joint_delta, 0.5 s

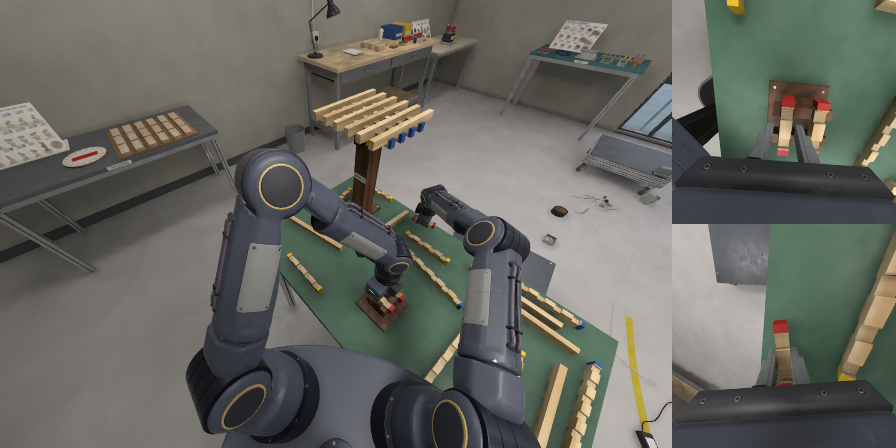R joints 5 75 11 43 -50 48 -46, 747 -232 51, 36 -14 -92, -85 35 -39, 17. L joints -30 49 15 107 -38 46 -52, 348 -61 123, 0 -1 -100, 81 -59 0, 30. Torso joints 541. Base. Camera 50 14 772, 64 13 -76, 20 -98 0

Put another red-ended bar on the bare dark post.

R515361540727504474417483 L626382471574515492451500 B500500500
